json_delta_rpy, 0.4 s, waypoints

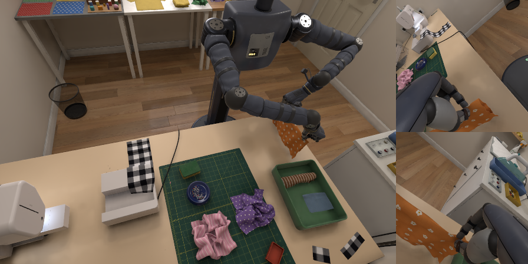R 521 154 911, 0 0 -100, 3 100 0, 0, tips 15 40 123, 17 54 124, 6 45 63, -10 43 56, -22 41 51. L 309 159 912, 0 0 -100, 3 100 0, 0, tips 15 -40 123, 17 -53 125, 7 -45 63, -10 -43 56, -22 -41 51. Base. Camera 874 -573 1677, -54 23 -81, 28 96 8

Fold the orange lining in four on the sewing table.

{"right": {"thumb": {"thumb_x": 2.6, "thumb_y": 16.0, "thumb_z": -6.9}, "index": {"index_x": 2.9, "index_y": -14.7, "index_z": -6.2}, "middle": {"middle_x": 0.0, "middle_y": 0.1, "middle_z": 0.0}, "ring": {"ring_x": -0.1, "ring_y": 0.3, "ring_z": -0.2}, "little": {"little_x": 0.4, "little_y": -0.2, "little_z": 0.4}}, "left": {"position": {"x": 0.1, "y": 0.2, "z": 0.0}, "rotation": {"roll": 0.0, "pitch": 0.0, "yaw": -0.1}, "thumb": {"thumb_x": 3.0, "thumb_y": -18.5, "thumb_z": -7.8}, "index": {"index_x": 3.6, "index_y": 18.2, "index_z": -8.2}, "middle": {"middle_x": -0.1, "middle_y": 0.6, "middle_z": 0.7}, "ring": {"ring_x": -0.1, "ring_y": -0.2, "ring_z": -0.1}, "little": {"little_x": 0.4, "little_y": 0.0, "little_z": 0.0}}}
